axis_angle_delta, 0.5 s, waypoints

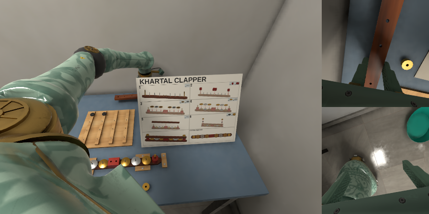R 47 -493 764, -1 0 -100, -72 -69 1, 110. L 518 538 864, 1 1 -100, -66 -75 -1, 29. Base. Head 43 46. Camera 116 56 1402, 51 48 -72, 68 -73 0

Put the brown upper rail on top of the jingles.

right position: 0.0 0.0 0.0
left position: -5.3 2.1 5.5; rotation: -0.48 0.82 -0.30 0.1; gripper: 0.0
base: 0.0 0.0 0.0
head: -0.1 0.0
